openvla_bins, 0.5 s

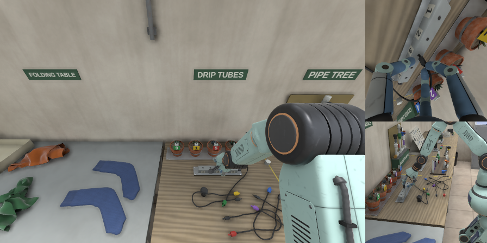R 216 242 780, 1 35 94, 1 -94 35, 18, tips 0 -34 147, 9 2 146, -8 2 145. Base. Camera 1550, 0 -82 -58

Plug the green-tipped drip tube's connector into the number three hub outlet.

126 131 130 128 128 128 6 128 128 128 128 128 128 128 128 128 128 128 128
